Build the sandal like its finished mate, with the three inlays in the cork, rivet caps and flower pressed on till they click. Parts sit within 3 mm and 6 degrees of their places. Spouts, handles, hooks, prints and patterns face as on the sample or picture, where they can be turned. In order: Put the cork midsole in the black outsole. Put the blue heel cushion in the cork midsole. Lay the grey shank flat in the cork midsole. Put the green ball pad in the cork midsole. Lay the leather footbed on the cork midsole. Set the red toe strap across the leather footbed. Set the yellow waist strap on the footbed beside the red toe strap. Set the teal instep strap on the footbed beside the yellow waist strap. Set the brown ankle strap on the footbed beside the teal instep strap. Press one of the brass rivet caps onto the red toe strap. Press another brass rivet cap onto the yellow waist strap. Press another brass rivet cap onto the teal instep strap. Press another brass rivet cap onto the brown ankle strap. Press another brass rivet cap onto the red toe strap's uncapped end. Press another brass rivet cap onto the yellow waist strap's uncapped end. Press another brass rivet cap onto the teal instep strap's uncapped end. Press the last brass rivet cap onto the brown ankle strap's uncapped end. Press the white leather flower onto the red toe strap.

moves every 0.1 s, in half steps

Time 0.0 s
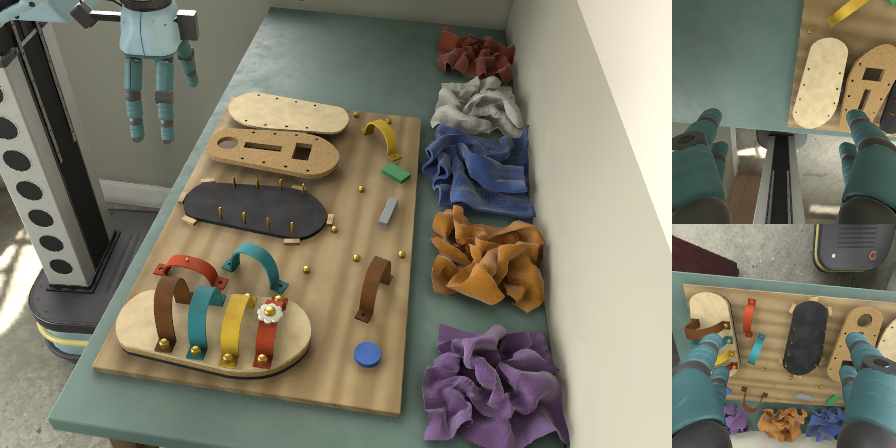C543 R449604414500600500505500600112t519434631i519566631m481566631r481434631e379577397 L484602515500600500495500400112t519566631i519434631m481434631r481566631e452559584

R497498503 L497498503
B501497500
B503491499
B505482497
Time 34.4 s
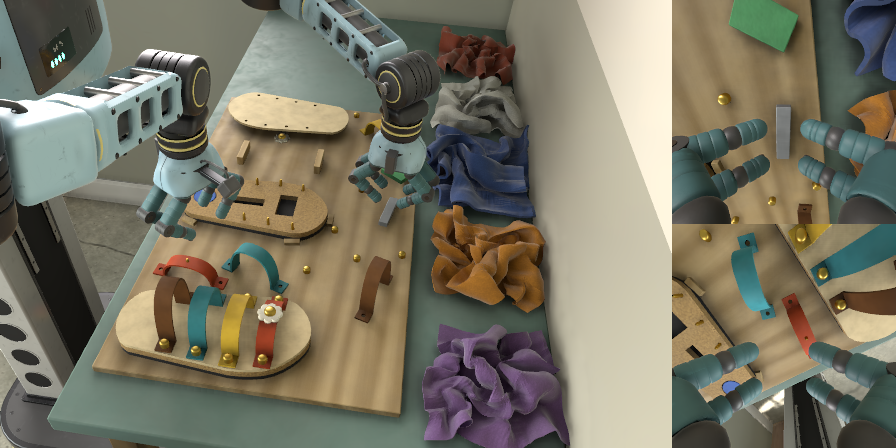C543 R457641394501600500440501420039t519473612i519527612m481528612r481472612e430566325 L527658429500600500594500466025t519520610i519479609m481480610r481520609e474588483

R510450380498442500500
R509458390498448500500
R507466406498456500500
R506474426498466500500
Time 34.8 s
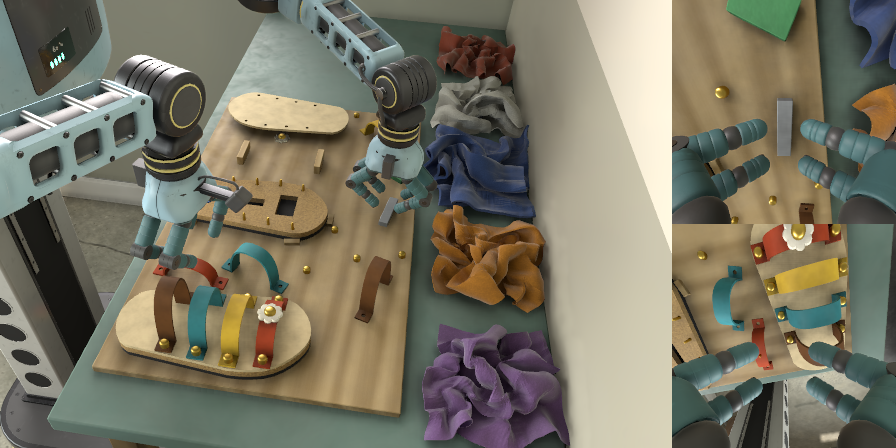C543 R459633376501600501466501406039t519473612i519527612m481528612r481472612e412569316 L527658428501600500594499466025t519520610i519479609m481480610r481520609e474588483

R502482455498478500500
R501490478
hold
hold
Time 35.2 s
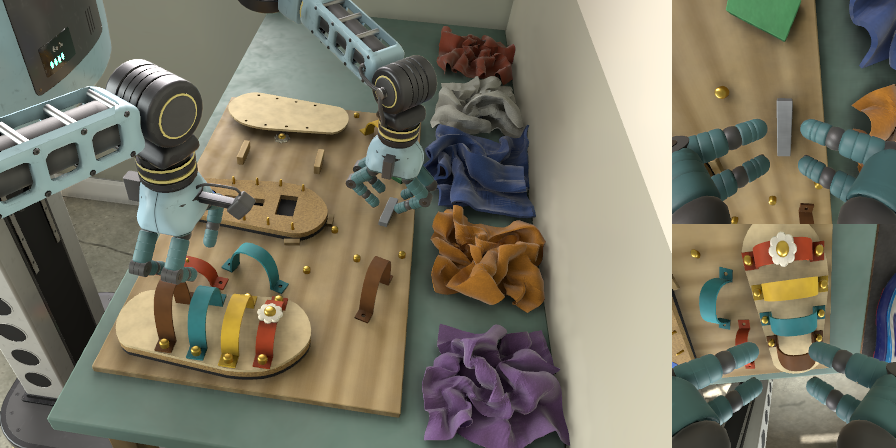C543 R460631370500600501475501403039t519473612i519527612m481528612r481472612e407570314 L527658428501600500594499466025t519520610i519479609m481480610r481520609e474588483

hold
hold
L496498503
hold
R499498504
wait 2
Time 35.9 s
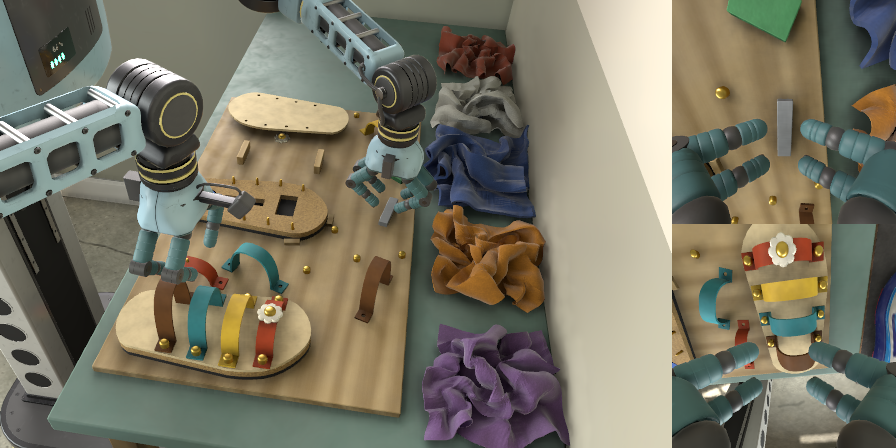C543 R460631370500600500475500403039t519473612i519527612m481528612r481472612e407570315 L527658428501600500594499466025t519520610i519479609m481480610r481520609e474588483

hold
Ri500501500
Rt500495506i500505506m500505506r500495506
Rt500483515i500517515m500517515r500483515
Rt500471518i500530518m500529518r500470518
Rt500469512i500529514m500528513r500471514
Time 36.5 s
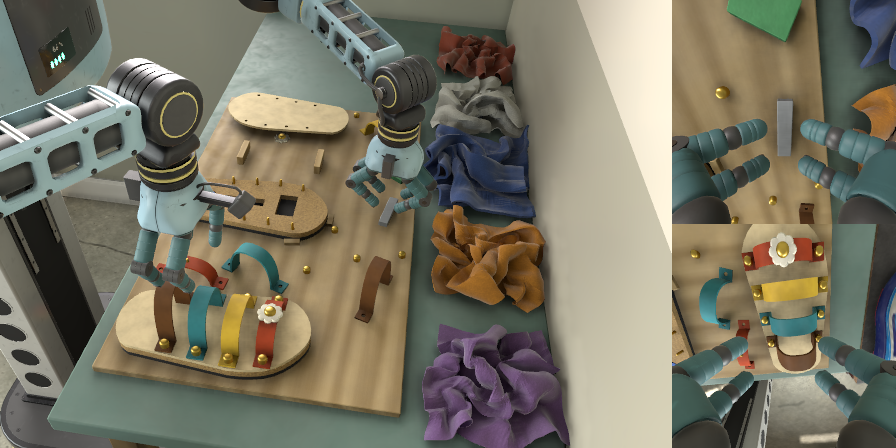C543 R460631370500600500475500403072t519455627i519543625m481543626r481457626e407570315 L527658428501600500594499466025t519520610i519479609m481480610r481520609e474588483

Ri500519507r500481507
Rt500490500i500512501m500513501r500488501
Rt500497500m500507500
hold
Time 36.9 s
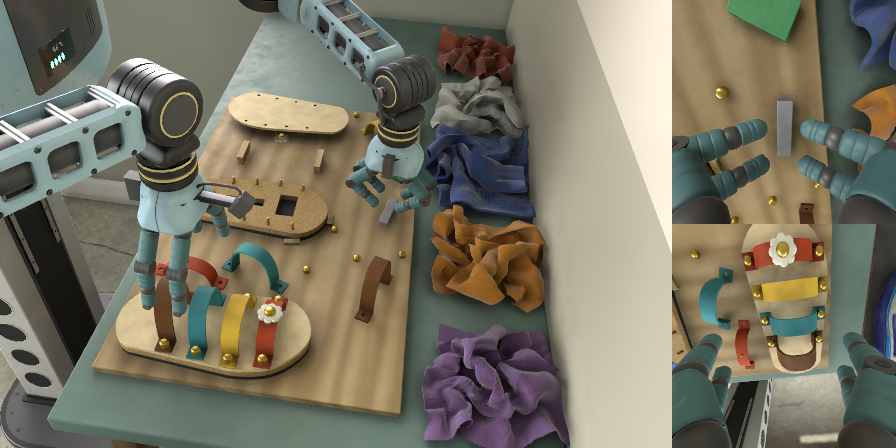C543 R460631370500600500475500403112t519434631i519564631m481565631r481436631e407570315 L527658428501600500594499466025t519520610i519479609m481480610r481520609e474588483

Rt500506501i500494500m500494500r500505500 L498500502
Rt500512500i500488500m500488500r500512500 L498508502500500502500
Rt500511500i500488500m500489500 L498518502
Rt500510499i500489499m500489499r500510499 L498526502
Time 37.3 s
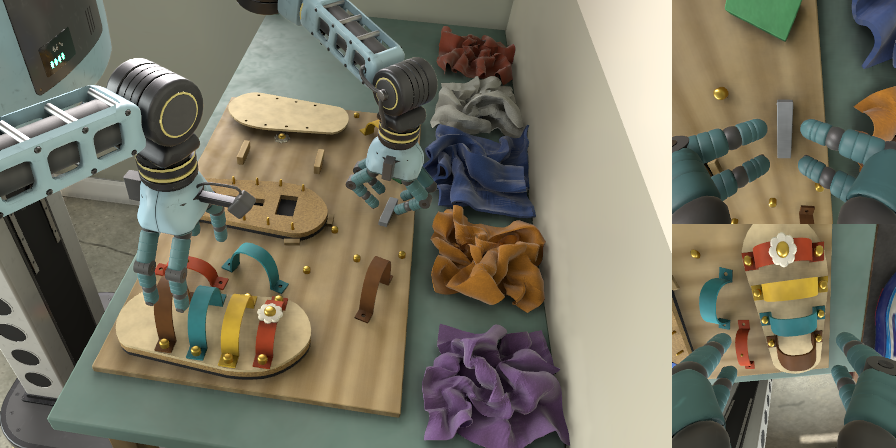C543 R460631370500600500475500403094t519444632i519555632m481556632r481444632e407570315 L527659428500600500594500466025t519520610i519479609m481480610r481520609e474589482

Rt500511500i500489500m500489500r500510500 L498528502
Rt500511500i500489500m500489500r500511500 L498526502
Rt500512500i500488500m500488500r500511500 L499520504
Rt500511500i500489500m500489500r500511500 L498512502
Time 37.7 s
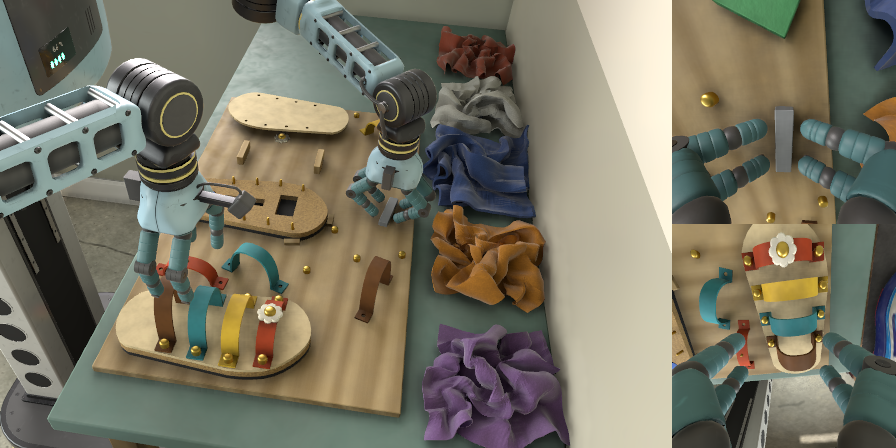C543 R460631370500600500475500403069t519458631i519542631m481543631r481456631e407570315 L527664428499600500594501466025t519520610i519479609m481480610r481520609e473591480

Rt500511500i500489500m500489500r500511500
Rt500512500i500488500m500488500r500511500
Rt500512500i500488500m500488500r500512500 L496500503
Rt500505500i500495500m500490500r500511500 Lt500500499
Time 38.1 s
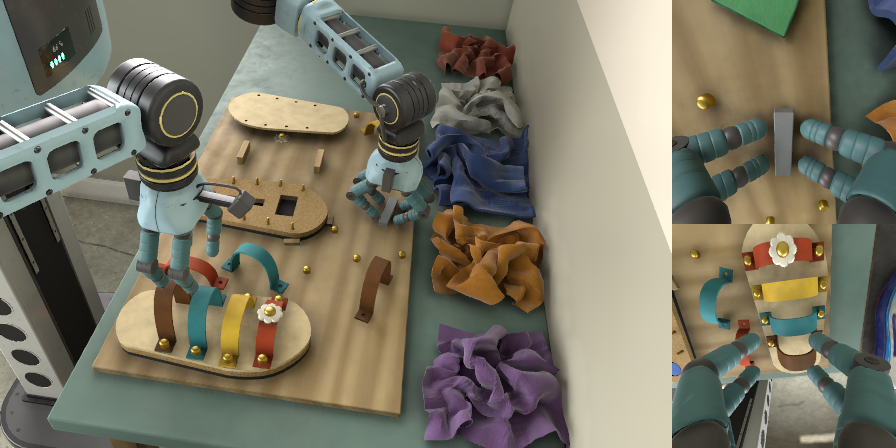C543 R460631370500600500475500403041t519472631i519529631m481530631r481469632e407570315 L527665428500600500594500466025t519520610i519479609m481480610r481520609e473591480

Rt500504500i500494500m500494500r500506500 Lm500499499
Ri500497499m500498499r500502499
Rt500506498i500492498m500494498r500506498 Lt500495500i500505500m500505500r500495500
Rt500501500i500498500m500499500r500502500 Lm500505500
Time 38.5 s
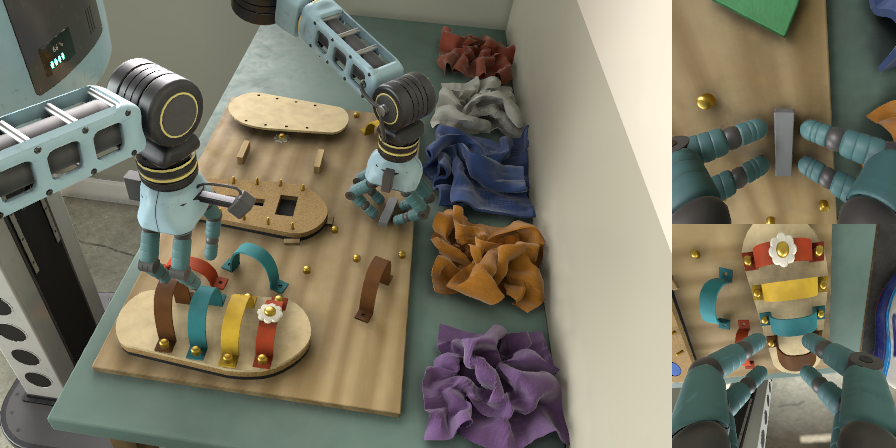C543 R460631370500600500475500403030t519477631i519523631m481524631r481476631e407570315 L527665428500600500594500466023t519519609i519480609m481480609r481520609e473591480

Lt500495500i500505500m500505500r500495500
Lt500495500i500505500m500505500r500495500
Lt500495500i500505500m500505500r500495500
Lt500499500i500501500m500505500r500495500
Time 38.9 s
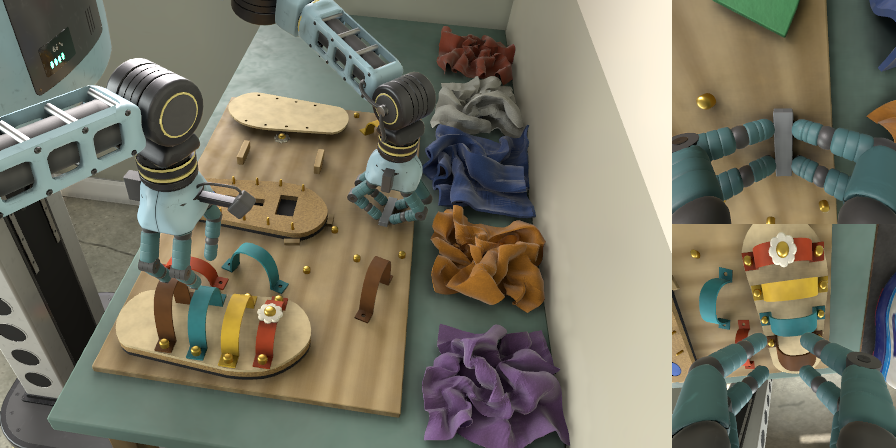C543 R460631370500600500475500403030t519477631i519523631m481524631r481477631e407570315 L527665428500600500594500466012t519513609i519485610m481486609r481514609e473591480

Lt500500499i500502498m500502498r500498498
Lt500498497i500505496m500504496r500496496
L494492503500504500500
L488476504500508500500
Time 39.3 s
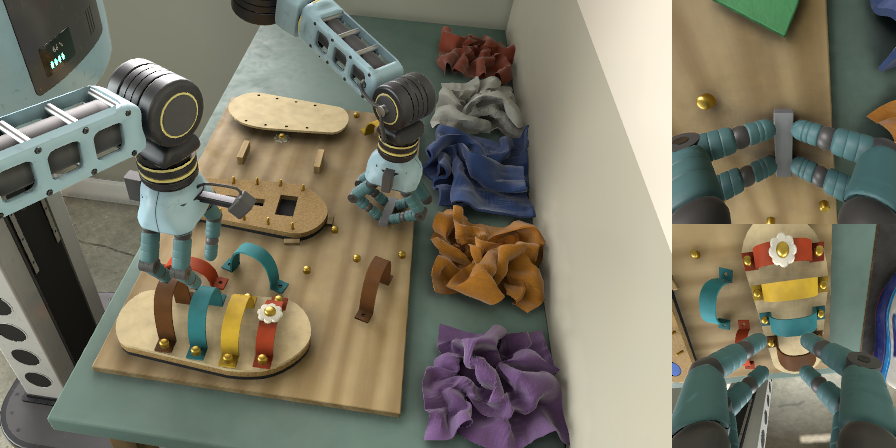C543 R460631370500600500475500403030t519477631i519523631m481524631r481476631e407570315 L527665428500600500594500466011t519513608i519486608m481487609r481513609e473591480

L470462502500520500500t500498499i500504498
L444460504500538500500
L418462505500554500500
L402466505500566500500
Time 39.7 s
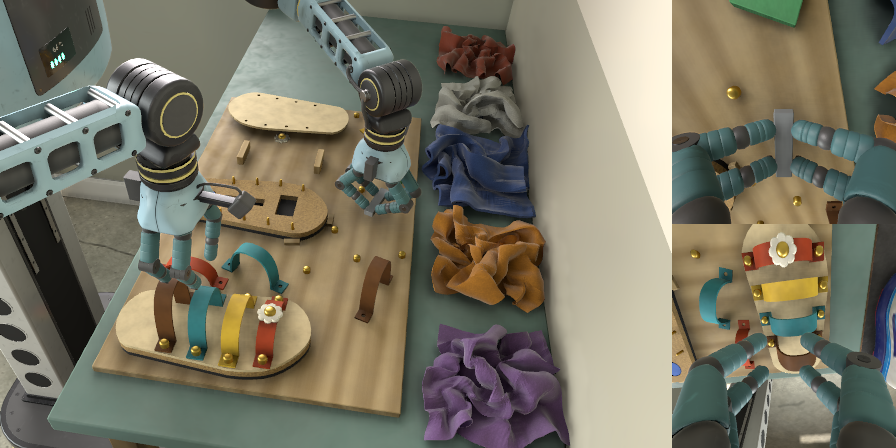C543 R460631370500600500475500403030t519477631i519523631m481524631r481476631e407570315 L520659428500600500587500450011t519513608i519486608m481487608r481513608e475587489

L392470507500572500500
L386474506500574502500
L384482506500574502500
L381490504500576502500
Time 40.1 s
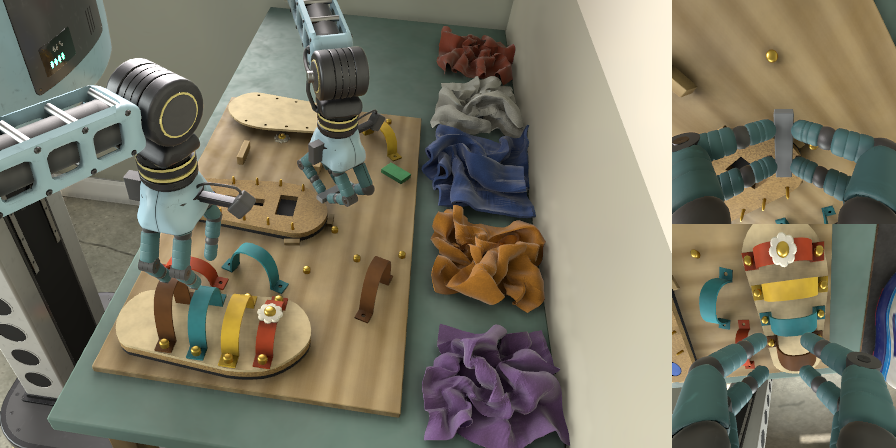C543 R460631370500600500475500403030t519477631i519523631m481524631r481476631e407570315 L502655429501600500560500420011t519513608i519486608m481487608r481513608e476584499

L381498504500576502500
L382504506500576502500
L386508506500574502500
L388510505500572502500
